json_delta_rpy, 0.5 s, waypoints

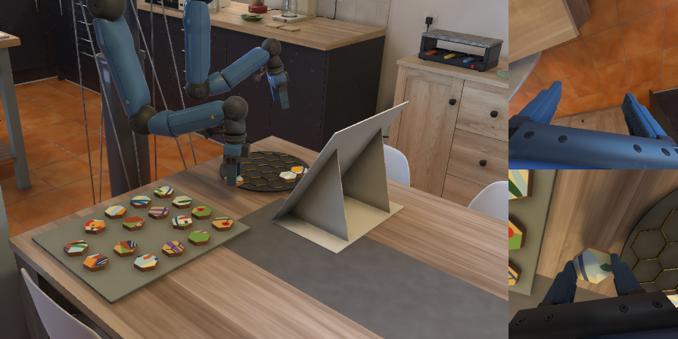R 474 -113 812, 0 -1 -100, -42 91 0, 53. L 276 466 864, 14 18 -97, -79 62 0, 94. Base. Camera 1376 -1329 1568, -51 75 -43, 82 57 3

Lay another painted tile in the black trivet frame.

{"right": {"position": {"x": 56.9, "y": 120.7, "z": -7.6}, "rotation": {"roll": 0.4, "pitch": -0.4, "yaw": 23.1}, "grip": 0.46}, "base": {"forward": -0.1, "left": 0.0, "turn_left": 0.0}}
